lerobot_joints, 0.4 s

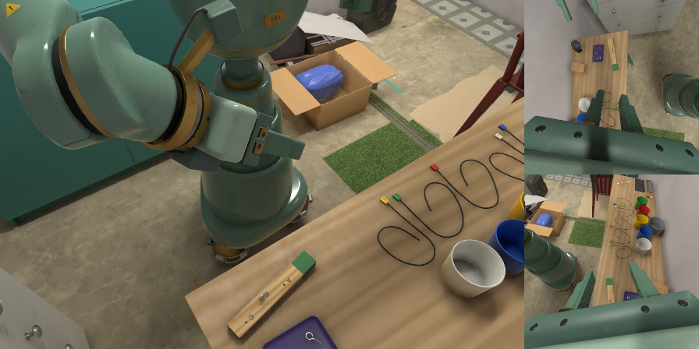R joints 113 52 -123 66 -50 88 43, 537 -312 384, 6 73 -69, 94 19 28, 58. L joints 93 5 -70 92 109 -105 9, 449 -107 442, 29 -38 -88, -88 25 -39, 26. Torso joints 468. Camera 763 -489 699, -48 36 -80, 59 81 0
{"right_j1.pos": 112.7, "right_j2.pos": 52.4, "right_j3.pos": -123.1, "right_j4.pos": 65.6, "right_j5.pos": -50.0, "right_j6.pos": 88.2, "right_j7.pos": 42.9, "right_grip.pos": 52, "left_j1.pos": 93.4, "left_j2.pos": 4.7, "left_j3.pos": -69.7, "left_j4.pos": 91.6, "left_j5.pos": 109.1, "left_j6.pos": -104.9, "left_j7.pos": 8.8, "left_grip.pos": 23, "t1.pos": 468.1}

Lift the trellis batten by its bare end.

{"right_j1.pos": 116.1, "right_j2.pos": 44.2, "right_j3.pos": -125.4, "right_j4.pos": 47.9, "right_j5.pos": -73.2, "right_j6.pos": 114.3, "right_j7.pos": 41.9, "right_grip.pos": 52, "left_j1.pos": 99.1, "left_j2.pos": 0.6, "left_j3.pos": -71.6, "left_j4.pos": 82.6, "left_j5.pos": 114.0, "left_j6.pos": -106.3, "left_j7.pos": 21.0, "left_grip.pos": 23, "t1.pos": 466.5}
